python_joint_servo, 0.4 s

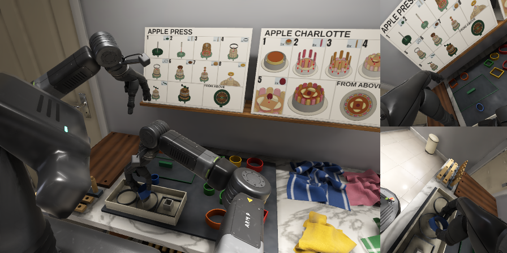R joints 83 5 -73 83 84 -80 -14, 431 110 951, -1 -21 -98, 0 98 -21, 28, tips 15 24 124, 24 68 125, 6 68 125, -10 42 56, -22 42 51. L joints 112 32 -71 84 74 -97 49, 554 153 1205, 0 0 -100, -100 0 0, 96, tips 15 12 123, 23 -106 124, 6 -106 125, -10 -40 66, -21 -39 60. Torso joints 270. Base. Camera -76 -231 1505, 83 27 -48, 30 -95 -2
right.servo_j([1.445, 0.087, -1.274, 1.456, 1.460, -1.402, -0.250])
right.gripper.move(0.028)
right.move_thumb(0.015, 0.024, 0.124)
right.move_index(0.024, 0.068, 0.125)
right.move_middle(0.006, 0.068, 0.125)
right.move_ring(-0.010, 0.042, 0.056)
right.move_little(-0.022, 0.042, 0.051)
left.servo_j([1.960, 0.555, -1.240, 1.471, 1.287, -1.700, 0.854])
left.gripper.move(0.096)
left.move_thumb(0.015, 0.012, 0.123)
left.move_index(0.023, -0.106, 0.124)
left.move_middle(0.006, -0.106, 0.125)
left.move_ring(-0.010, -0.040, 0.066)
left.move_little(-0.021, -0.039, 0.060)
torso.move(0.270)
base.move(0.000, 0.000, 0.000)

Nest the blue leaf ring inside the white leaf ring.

right.servo_j([1.433, 0.086, -1.280, 1.455, 1.448, -1.391, -0.255])
right.gripper.move(0.013)
right.move_thumb(0.015, 0.040, 0.120)
right.move_index(0.022, 0.060, 0.123)
right.move_middle(0.006, 0.060, 0.122)
right.move_ring(-0.011, 0.044, 0.055)
right.move_little(-0.021, 0.041, 0.051)
left.move_ring(-0.010, -0.041, 0.066)
left.move_little(-0.021, -0.039, 0.059)
